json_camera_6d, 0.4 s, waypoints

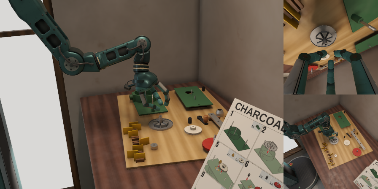R 76 38 1160, 54 77 34, 69 -64 35, 25, tips 0 -21 152, 18 10 152, -18 10 153. Base. Camera 562, -5 -93 -37
{"arm": {"position": [0.076, 0.038, 1.160], "rotation": [-0.486, -0.051, 0.873, 0.690, -0.636, 0.346], "gripper": 0.025, "thumb": [0.000, -0.021, 0.152], "index": [0.018, 0.010, 0.152], "middle": [-0.018, 0.010, 0.153]}, "base": [0.000, 0.000, 0.000]}

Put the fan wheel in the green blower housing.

{"arm": {"position": [0.075, 0.045, 1.162], "rotation": [-0.075, -0.349, 0.934, 0.811, -0.567, -0.147], "gripper": 0.025, "thumb": [0.000, -0.021, 0.153], "index": [0.018, 0.010, 0.152], "middle": [-0.018, 0.010, 0.152]}, "base": [0.000, 0.000, 0.000]}
